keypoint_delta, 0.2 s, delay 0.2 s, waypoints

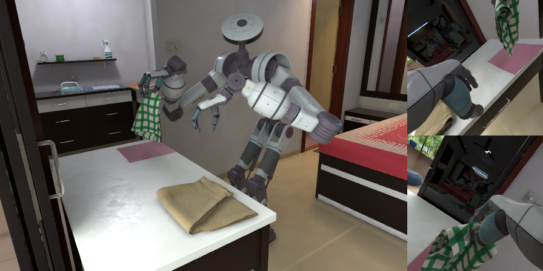R -301 235 1467, -37 88 -30, -69 -48 -54, 0, tips 24 48 152, 37 66 154, 6 69 154. L -5 365 1273, -14 99 -3, 96 14 25, 50, tips 21 -23 154, 30 -93 155, 6 -93 155. Base. Camera 1394, -1 30 95, 100 3 0

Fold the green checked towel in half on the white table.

R518441482502501502501501502t502532486i492481491m500490495 L500500500505500501495499501t500500500i500500500m500500500 B500500500
